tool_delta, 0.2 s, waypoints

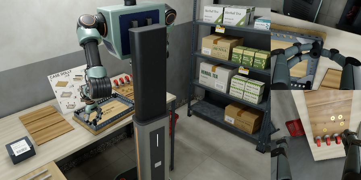R -8 673 1789, 0 100 0, -86 0 -50, 126, tips 0 -75 146, 12 74 147, -12 74 147. L -303 821 1176, 2 100 2, -64 3 -77, 15, tips 0 17 129, 12 -15 131, -12 -15 131. Base. Camera 895, -3 46 89, 100 6 0

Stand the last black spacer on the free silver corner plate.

R500500500t500500500i500500500m500500500 L500500505500500500485t500497499i500504498m500503499 B500500500
